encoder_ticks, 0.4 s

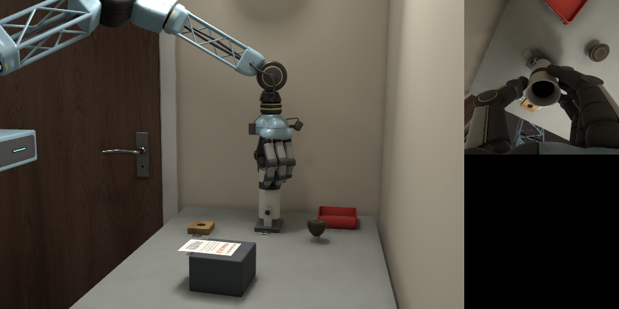R joints -52 59 -38 74 38 60 67, 764 422 988, 0 1 -100, 52 -85 0, 57, tips 0 -37 176, 30 17 174, 0 43 178, -30 33 178. Torso joints 596. Camera 858 -1001 1272, -14 98 -15, 99 14 0
1457,2715,1611,2892,2483,2726,2806,57,0,-37,176,30,17,174,0,43,178,-30,33,178,596

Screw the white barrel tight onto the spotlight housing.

1456,2714,1610,2895,2483,2726,2807,67,0,-44,175,30,38,177,0,49,178,-30,40,178,596
